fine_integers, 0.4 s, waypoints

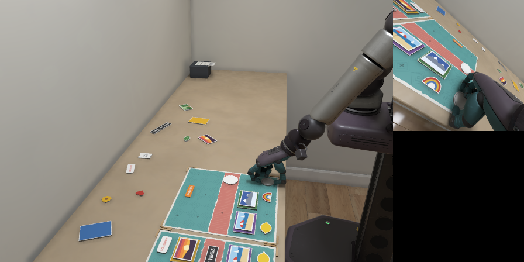R 310 343 781, 0 0 -100, 99 14 0, 27, tips 16 18 107, 16 76 108, 6 44 74, -10 40 66, -22 39 59. Base. Camera 169 1287 1439, 33 -83 -45, -93 -37 -2
30976,34336,78120,20589,23723,-67,2680,1571,1780,10703,1612,7569,10797,604,4351,7371,-984,4002,6570,-2162,3901,5936,0,0,0

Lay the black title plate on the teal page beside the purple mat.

31978,33801,80080,20600,23632,-15,2171,1620,2080,10603,1662,7269,10697,606,4428,7304,-987,3992,6568,-2141,3905,5943,0,0,0
